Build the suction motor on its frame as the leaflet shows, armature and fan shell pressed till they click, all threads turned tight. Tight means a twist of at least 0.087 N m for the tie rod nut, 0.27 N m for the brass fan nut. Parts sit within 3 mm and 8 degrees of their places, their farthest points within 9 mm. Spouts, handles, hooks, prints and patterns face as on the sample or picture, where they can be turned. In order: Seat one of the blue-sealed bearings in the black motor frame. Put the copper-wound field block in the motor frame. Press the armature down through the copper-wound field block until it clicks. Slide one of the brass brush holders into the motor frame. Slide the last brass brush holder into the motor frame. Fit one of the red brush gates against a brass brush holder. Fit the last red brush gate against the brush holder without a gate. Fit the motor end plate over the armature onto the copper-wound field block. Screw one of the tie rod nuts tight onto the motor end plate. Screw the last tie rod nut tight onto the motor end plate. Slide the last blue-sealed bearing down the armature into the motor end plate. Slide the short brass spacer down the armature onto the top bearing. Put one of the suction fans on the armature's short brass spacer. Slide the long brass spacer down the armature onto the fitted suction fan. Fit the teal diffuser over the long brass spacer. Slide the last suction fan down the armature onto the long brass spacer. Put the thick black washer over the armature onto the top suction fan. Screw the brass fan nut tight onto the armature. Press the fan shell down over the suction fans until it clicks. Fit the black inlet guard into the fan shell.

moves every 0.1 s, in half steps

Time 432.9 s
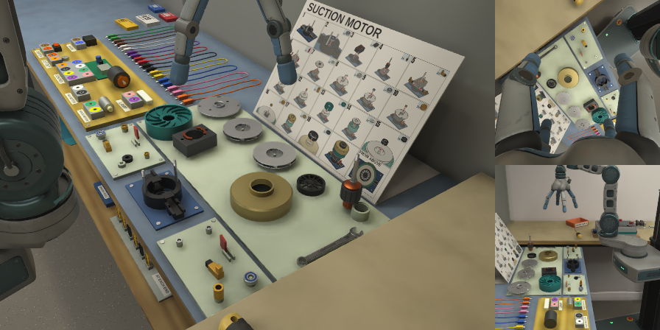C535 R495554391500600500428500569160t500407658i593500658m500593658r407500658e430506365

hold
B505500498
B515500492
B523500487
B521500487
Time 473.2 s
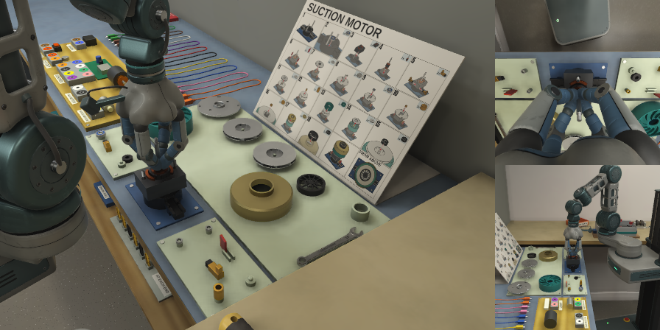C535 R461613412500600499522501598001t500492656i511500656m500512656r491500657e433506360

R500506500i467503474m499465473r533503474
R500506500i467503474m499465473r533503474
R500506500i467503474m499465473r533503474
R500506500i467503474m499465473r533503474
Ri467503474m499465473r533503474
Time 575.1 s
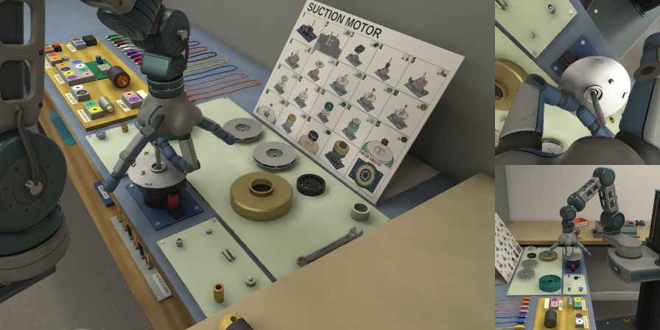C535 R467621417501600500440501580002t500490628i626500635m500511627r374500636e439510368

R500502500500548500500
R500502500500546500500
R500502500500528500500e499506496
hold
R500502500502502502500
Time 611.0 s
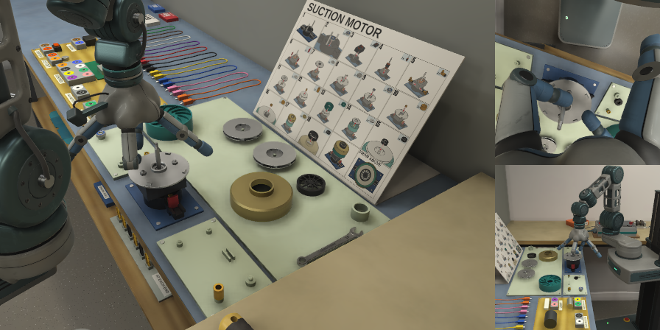C535 R451613413500600500489500599026t500477627i624500638m500523627r376500638e432508356

R471488545500516500500
R479492535500512500500
R485496524500508502500e497504516
R482498529500510502500
R471500543502514500500
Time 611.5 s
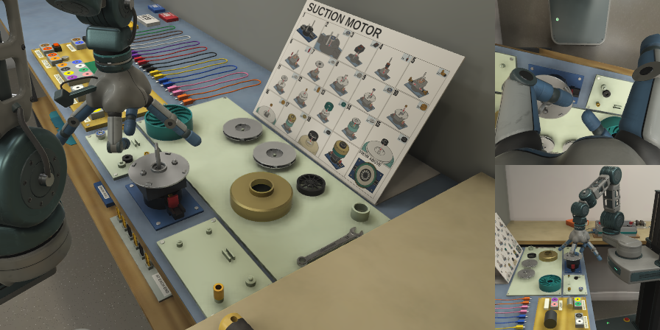C535 R446612421500600499499501600026t500477627i624500638m500523627r376500638e432508362

R458506567502520500500
R448514582500526500500
R442524587500528500500
R442530591500530500500
R442532591502530500500
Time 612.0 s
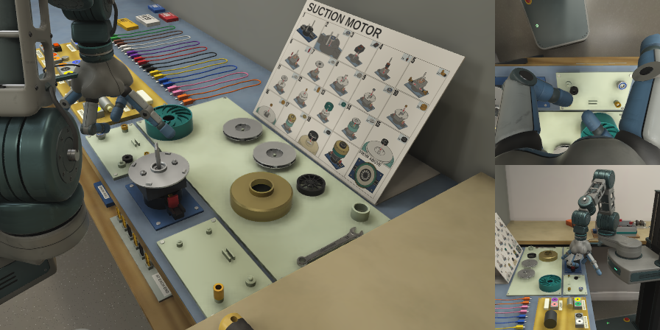C535 R431617444500600499525501597026t500477627i624500638m500523627r376500638e432512382

R444532589502530500500
R448530582502526500500
R453526572502524500500e482530570
R465520554502518500500e485528548
R477512534502512500500
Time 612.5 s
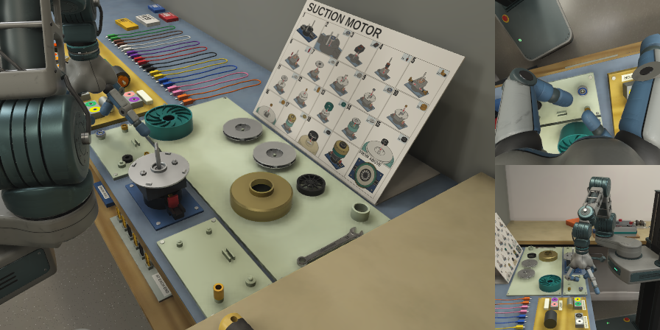C535 R419624462500600499544501590026t500477627i624500638m500523627r376500638e428519402

R491506517
hold
hold
hold
hold
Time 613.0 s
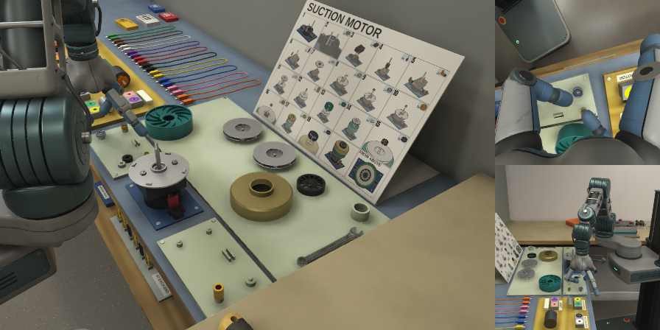C535 R418624464500600500546500589026t500477627i624500638m500523627r376500638e428520404

R500518500
R500534500
R500536500
R500528498
R500524498
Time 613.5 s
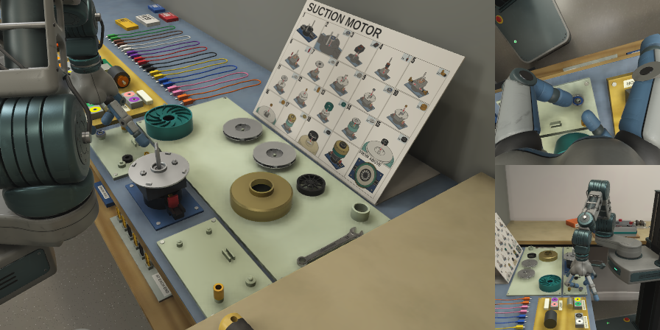C535 R418632464500600500546500589026t500477627i624500638m500523627r376500638e427522407

R500522500
R500514500
hold
hold
hold
Rt500505500m500495500
